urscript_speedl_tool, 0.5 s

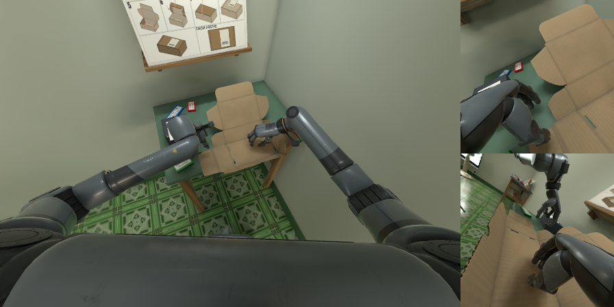R 124 621 441, -23 97 3, -97 -23 12, 20, tips 17 29 123, 25 65 124, 6 65 124, -13 40 67. L -112 586 434, 31 95 -3, 31 -13 -94, 54, tips 17 -12 124, 27 -83 125, 6 -83 124, -13 -40 66. Base. Head 2 58. Camera 1445, 0 85 53, 100 0 0

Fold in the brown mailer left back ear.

speedl(in_tool([0.000, 0.000, -0.001, 0.00, 0.00, 0.00]), a=5) # right
rq_move(176) # right
set_thumb([0.000, -0.002, 0.000]) # right
set_index([0.000, 0.000, 0.000]) # right
set_middle([0.000, 0.000, 0.000]) # right
set_ring([0.000, 0.000, 0.000]) # right
speedl(in_tool([0.080, 0.061, 0.030, 0.09, -0.28, -0.03]), a=5) # left
rq_move(107) # left
set_thumb([0.000, 0.005, 0.000]) # left
set_index([-0.001, -0.003, 0.000]) # left
set_middle([0.000, -0.001, 0.002]) # left
set_ring([0.000, 0.000, 0.002]) # left
set_base([0.000, 0.000, 0.000])
set_head([0.00, 0.00])
